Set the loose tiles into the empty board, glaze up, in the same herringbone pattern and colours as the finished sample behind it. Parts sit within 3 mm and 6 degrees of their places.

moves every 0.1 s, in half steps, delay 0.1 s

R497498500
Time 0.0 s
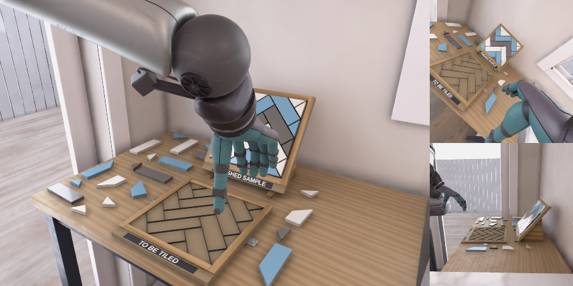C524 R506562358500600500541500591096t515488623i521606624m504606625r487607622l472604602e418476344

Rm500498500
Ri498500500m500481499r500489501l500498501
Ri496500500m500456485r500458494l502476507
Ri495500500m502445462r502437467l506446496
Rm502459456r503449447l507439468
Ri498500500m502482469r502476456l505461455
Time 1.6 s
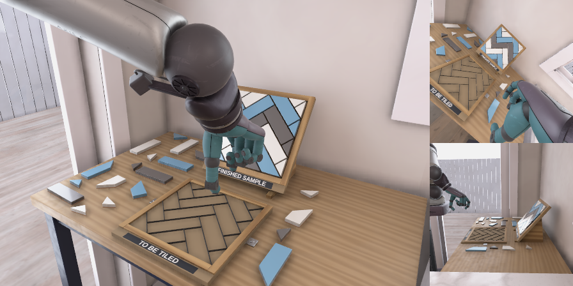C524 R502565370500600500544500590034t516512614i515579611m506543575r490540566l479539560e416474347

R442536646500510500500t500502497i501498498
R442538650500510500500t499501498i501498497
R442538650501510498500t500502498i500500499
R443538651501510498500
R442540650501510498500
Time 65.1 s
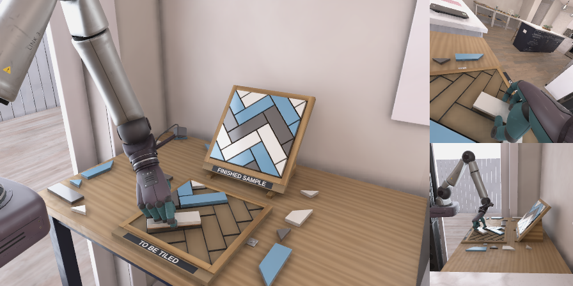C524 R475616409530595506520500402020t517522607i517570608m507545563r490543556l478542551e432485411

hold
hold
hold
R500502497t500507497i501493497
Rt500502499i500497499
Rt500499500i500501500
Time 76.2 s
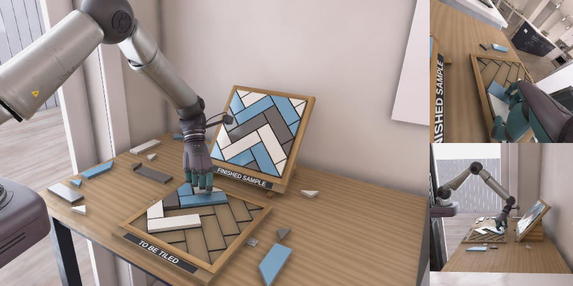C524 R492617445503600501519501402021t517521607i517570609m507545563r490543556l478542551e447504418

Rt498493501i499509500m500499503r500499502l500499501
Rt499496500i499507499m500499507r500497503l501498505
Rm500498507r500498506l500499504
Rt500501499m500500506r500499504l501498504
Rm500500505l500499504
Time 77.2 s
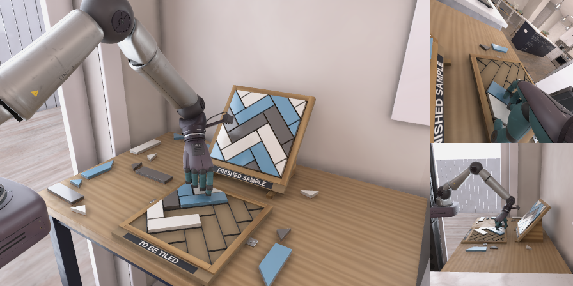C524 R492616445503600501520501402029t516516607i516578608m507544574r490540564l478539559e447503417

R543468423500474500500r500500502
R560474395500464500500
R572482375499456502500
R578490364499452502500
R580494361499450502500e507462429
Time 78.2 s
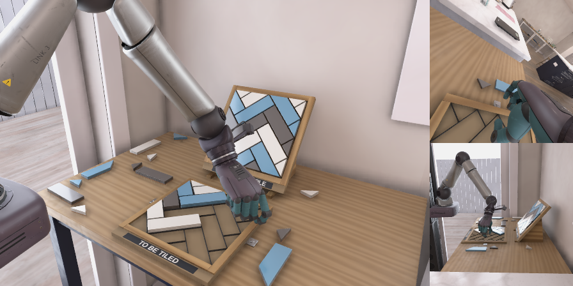C524 R518611402500600501567500426029t516516607i516578608m507544574r490540566l478539559e450489393

R558518399500464500500
R540524428500474500500
R521522456498484499500
R510514480
hold
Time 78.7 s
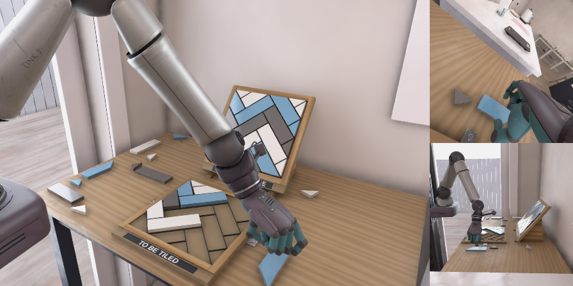C524 R529615382500600500583501444029t516516607i516578608m507544574r490540566l478539559e455491383

hold
hold
hold
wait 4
R497508498
R495518497
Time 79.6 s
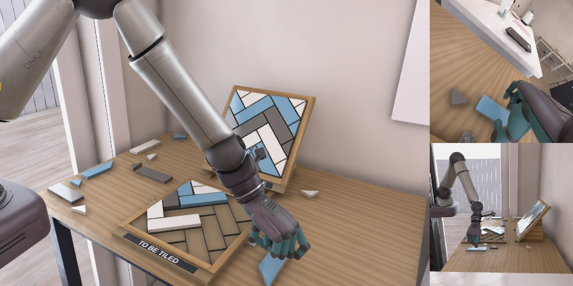C524 R530616382500600500584500445029t516516607i516578608m507544574r490540566l478539559e455491383

R494528498
R496530499
R497526500
R498520499
hold
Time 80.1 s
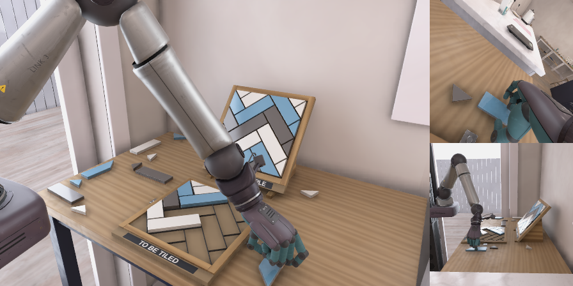C524 R529620381500600500584500445029t516516607i516578608m507544574r490540566l478539559e458494385

hold
hold
hold
Rt501505499i500495500
hold
Ri501495500
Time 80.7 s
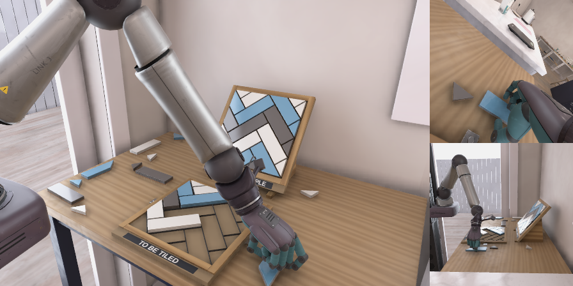C524 R529622381500600500584500445028t516517607i516577608m507544574r490540566l478539559e458495386

Rt501503500i501495500
Ri500495500
Rt500500501i499500500
Rt499501500i500498499
Rt500504499i501495498m500500497r500500497l501500497
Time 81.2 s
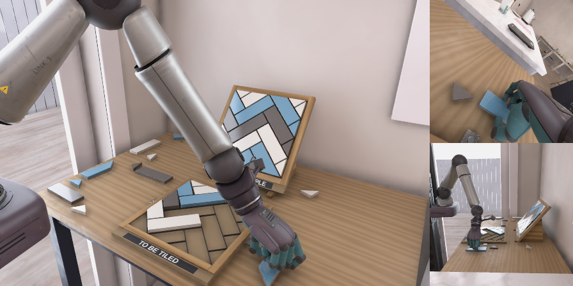C524 R529622381500600500584500445021t517521607i517571608m507544574r490540566l478539559e458495386

Rt500507498i501492497
Rt500505498i501494498m500500497r500500497
R498494499t500508498i501491498m500500497r500500497l501500497
R498488499i501491497m500500497
R496474499m500500497r500500497
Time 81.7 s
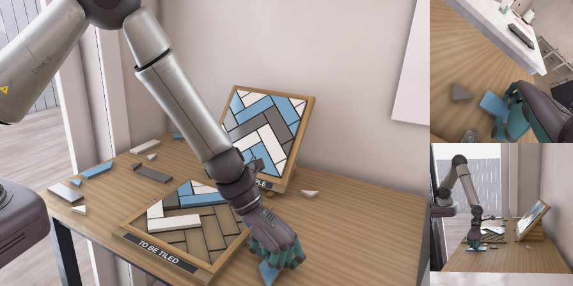C524 R529622381500600500584500445020t516521607i517570608m507544570r490540561l479539555e458495386

R490456500500496500500m500500497r500500497l500500498
R477446505501488498500
R452446512501474498500t501508497m500500497r500501498l500501498
R433456518501464498500
R422468523500460500500
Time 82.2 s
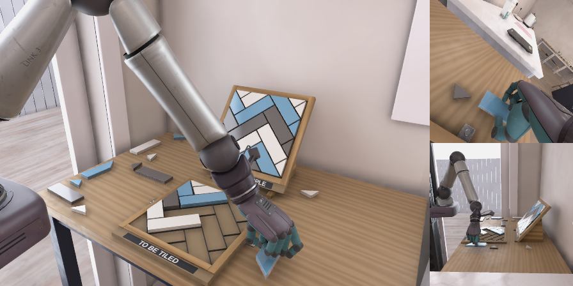C524 R526614382501600500587499450020t516521607i517570608m507544566r491540558l479539553e453489384

R418480522502458501500t500508497m500501498r499501499l500501499
R418490522502458501500
R413496522502456501500
R405500526502450501500r500501499l500501499
R399502528502444501500
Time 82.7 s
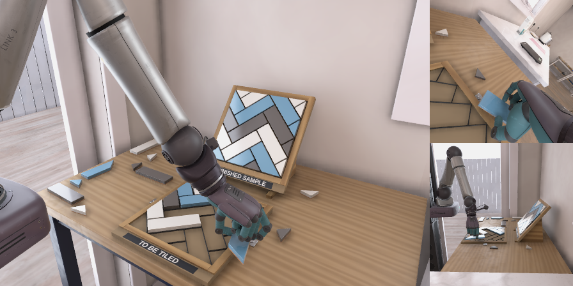C524 R511610387501600501597500477021t517521607i517570608m507545563r490542557l479541552e444480381

R393504532502440501500
R403508532503446500500
R424514527503458500500
R451514517501472498500
R473510510
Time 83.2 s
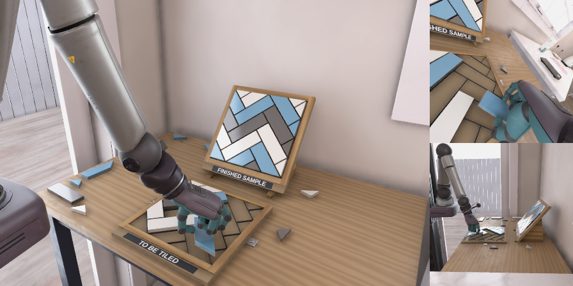C524 R492612393500600501599500513021t517521607i517570608m507545563r490542556l478542551e442478366

R488504503
hold
hold
hold
hold
hold
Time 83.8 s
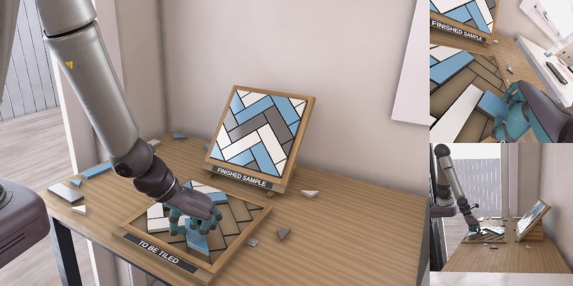C524 R488613394500600502598500520021t517521607i517570608m507545563r490542556l478542551e443479363

R500500500
R501500498
hold
hold
R498500499
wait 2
R498510499500498500500
R497520498497498500500
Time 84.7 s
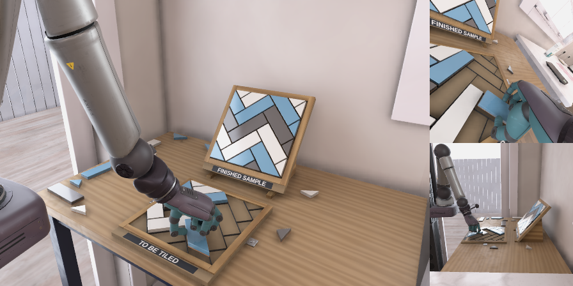C524 R488614394500600501598500520021t517521607i517570608m507545563r490542556l478542551e444479363

R500526497
R498524499
R498516499
hold
hold
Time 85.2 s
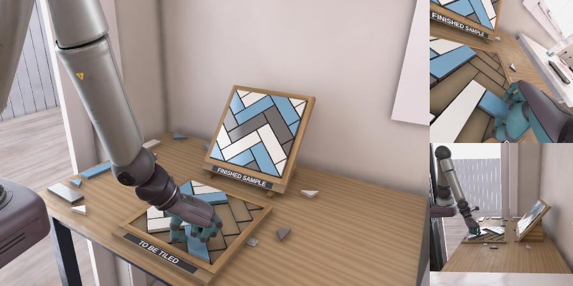C524 R488618394500600500598500520021t517521607i517570608m507545563r490542556l478542551e448482363

hold
Rt499506498i501493498
Rt500502499i501498499
Rt500499500i500501500
Rt500496500i500503500
Rt498494501i499505500
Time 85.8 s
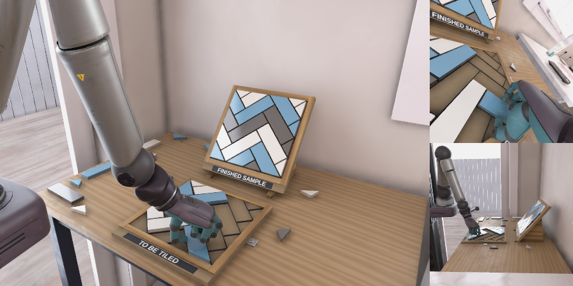C524 R488618394500600500598500520021t517522607i517571608m507545563r490542556l478542551e448483363

Rt499495500i499507499m500499505r500500503l500498504
Rm500498507r500499504l500499503
Rm500499509r500498507l501498506
hold
Rm500501504r500499505l500500503
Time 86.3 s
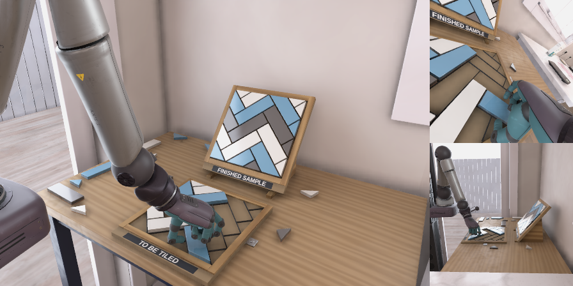C524 R488618394500600500598500520030t516516607i516578607m507543571r490541562l479540556e448483363

R498498499r500500502l500500502
R497488500r500500502l500500502
R495474507500498500500e475482497
R485464528500492500500e464472509
R471460558500484500500e459470527
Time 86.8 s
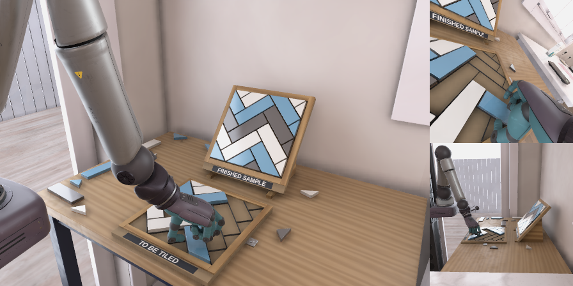C524 R488617394500600500598500521030t516515607i516578607m507544574r490540566l479539559e446481363

R454466595500474500500
R442474623500466500500
R433484639500460500500
R428492645500458500500
R428496648502458501500
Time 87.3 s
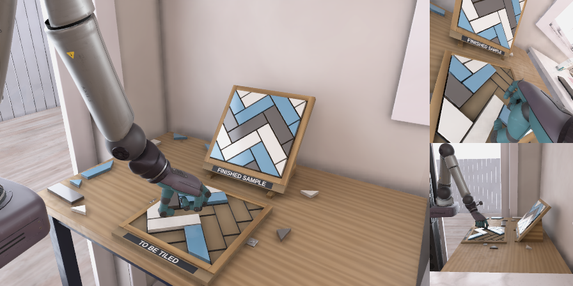C524 R478611415500600500592500540030t516515607i516578607m507544574r490540566l479539559e439477376

R427498650502458501500
R427498650502458501500
R426498651500458500500e489514578
R426500651501458498500e489518578
R427502650501458498500
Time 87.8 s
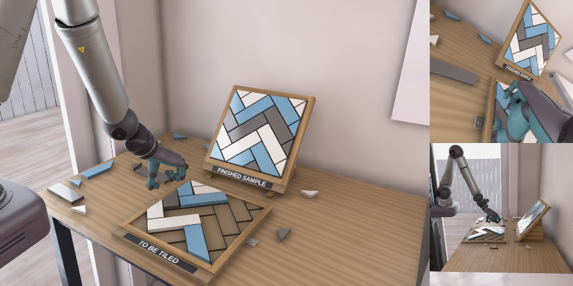C524 R466610443500600500578500563030t516515607i516578607m507544574r490540566l479539559e437478389

R431508638503460500500
R439514623502464501500
R454522592502474501500
R469524561500482500500
R482520532
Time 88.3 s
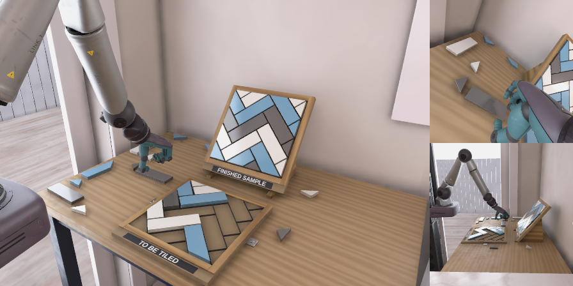C524 R453613470500600500559500581030t516515607i516578607m507544574r490540566l479539559e435483404

hold
hold
hold
hold
R501508498
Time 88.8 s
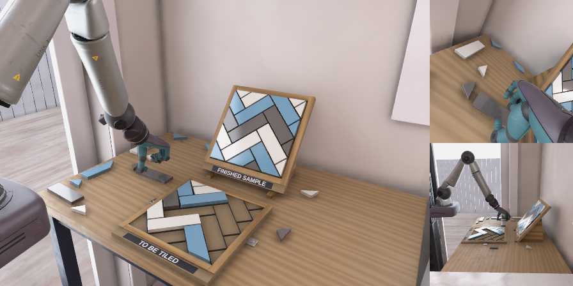C524 R451615474500600500555500583030t516515607i516578607m507544574r490540566l479539559e436486408

R501518498
R501528498
R501530498
R501528498
R498520499
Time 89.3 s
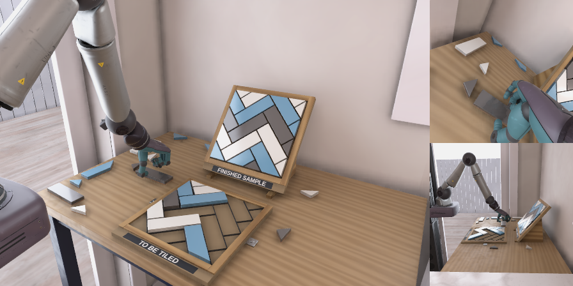C524 R451620474500600500555500583030t516515607i516578607m507544574r490540566l479539559e439489409

R498512499
hold
hold
hold
Rt501504499i501495500
Rt501505499
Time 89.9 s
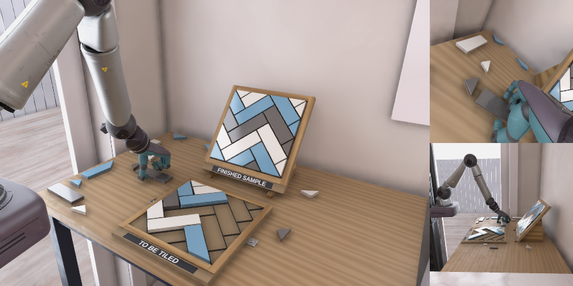C524 R451622474500600500555500583029t516516607i516577607m507544574r490540566l479539559e441491410

hold
Rt500504500i500495500
hold
Ri500496500
Rt500499500i500499500
Rt500502499i500497499m500500499r500500498l500500499
R500498497t500502499m500500497r500500497l500500498
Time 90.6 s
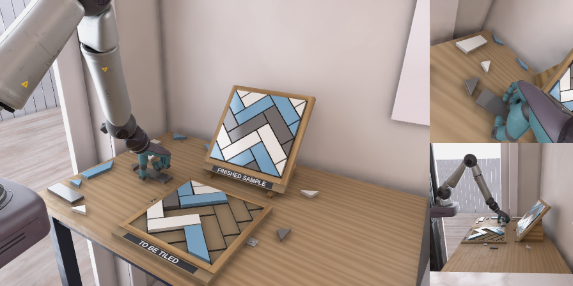C524 R451622474500600500555500583021t516521606i517571607m507544574r490540566l479539559e441491410

R500490497t500504499i500496499
R501480498t500504499i501495499m500500497r500500497l501500498
R503464495500502500500t500504499i501494499m500500497l501501498
R512452487500506500500t500505499i501493498m500500497r500501497l501501498
R529448467500512500500t500506498i501492497m500500497l500500498
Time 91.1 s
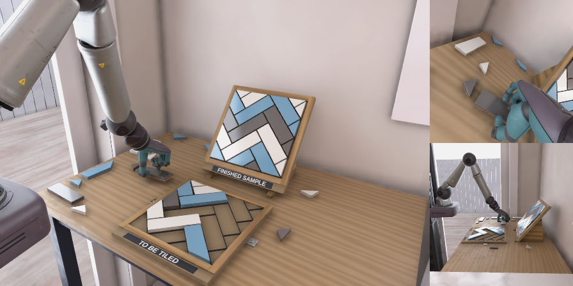C524 R452618474500600500556500583020t517522607i517570608m507544569r490540561l479540556e438487409

R548450446500520500500t500508498m500500497r500501498l500500498e482460453
R571462421502530501500t501508497i502491497m500500497r500501498l500500498e498466442
R590472405502536501500e507474439
R605484388500542500500t501509497m500501498r499501498l500501498e513482440
R613490379500546500500
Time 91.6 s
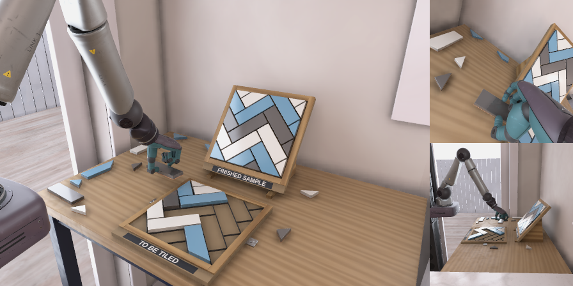C524 R464611461499600501569500572020t517522607i518570608m507544565r490542559l479540553e436481400

R615496373500550500500
R618498373500550500500i501491496m500500499r500501498l500501499
R619500371500550500500
R618500373501548498500
R612504378501546498500
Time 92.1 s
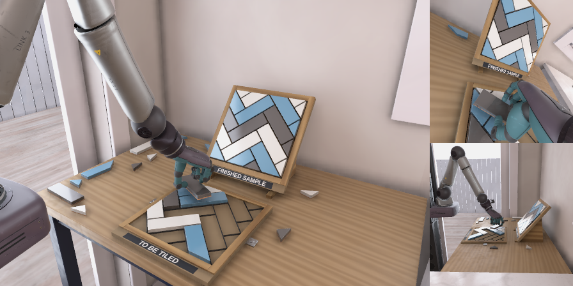C524 R490610434499600501591500542020t517522607i517570608m507545563r490543556l478542551e441480388

R599510389500542500500
R577516413500534500500e532518479
R553518440500524500500e530518482
R529512467e521514488
R512506484e511508495
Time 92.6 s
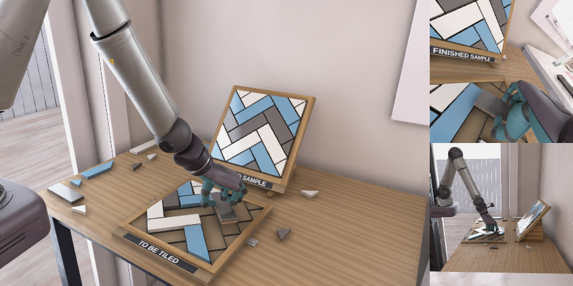C524 R504613418499600502598500521020t517522607i517570608m507545563r490543556l478542551e446482384

Re503502500
hold
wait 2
R500504497503502500500
R500510497506502502500
R500516497
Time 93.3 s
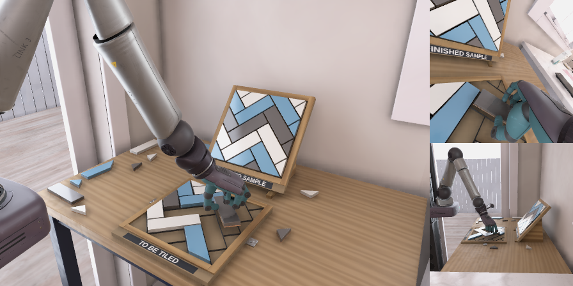C524 R506614417500600502598500520020t517522607i517570608m507545563r490543556l478542551e448484382

R498520499504502501500
R498520499
R498516499
R498510499
hold
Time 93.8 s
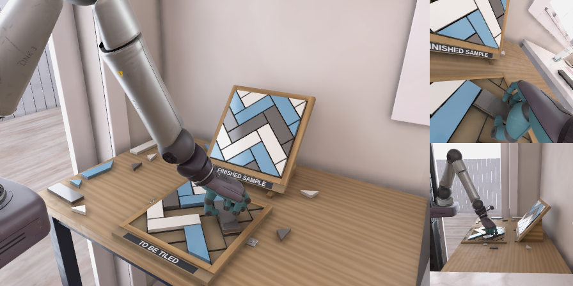C524 R506618417499600504598500519020t517522607i517570608m507545563r490543556l478542551e452487380

hold
hold
R498500499t500504498i500495498
Rt501500500i500499500
Rt500498500i500502500
